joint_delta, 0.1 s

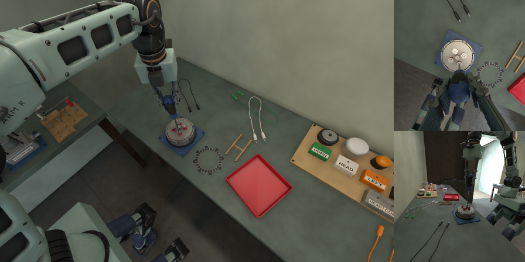R joints 10 20 28 83 -9 78 -24, 519 97 250, 1 1 -100, 68 -74 0, 31. Torso joints 302. Base. Camera 316 -253 689, 35 41 -84, 66 -75 -9

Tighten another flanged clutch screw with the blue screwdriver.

R483500474502513497631492 B500500500
